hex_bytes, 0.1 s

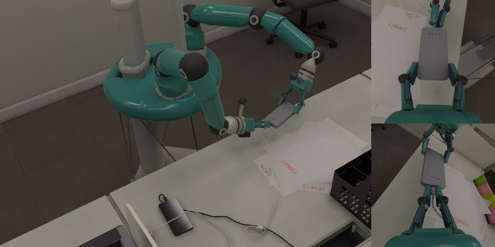R 220 1181 1358, 81 40 43, 59 -48 -65, 9. L 325 1175 1444, -50 74 -45, -67 0 74, 66. Camera 1276, -5 65 76, 100 8 0

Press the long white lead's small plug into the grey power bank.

7EE8017DB800800800FF48008008008008008006C6
